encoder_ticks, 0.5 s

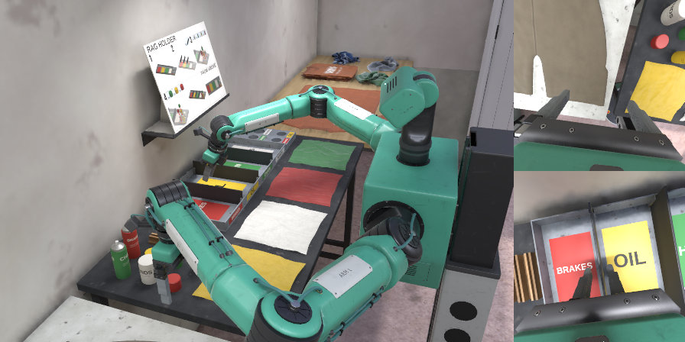R joints 100 35 -105 80 -94 68 -134, 761 -227 109, 34 1 -94, 0 -100 -1, 28. L joints 131 72 -117 109 106 -98 36, 495 425 228, 0 0 -100, 0 -100 0, 110. Torso joints 553. Base. Camera 29 1098 922, 33 -82 -47, -93 -36 -3
3190,2452,855,2959,976,2820,528,28,3543,2862,720,3294,3253,933,2458,110,553,0,0,2048

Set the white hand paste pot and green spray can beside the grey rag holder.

3200,2458,856,2989,965,2821,549,72,3510,2814,731,3268,3238,986,2473,70,553,0,0,2048
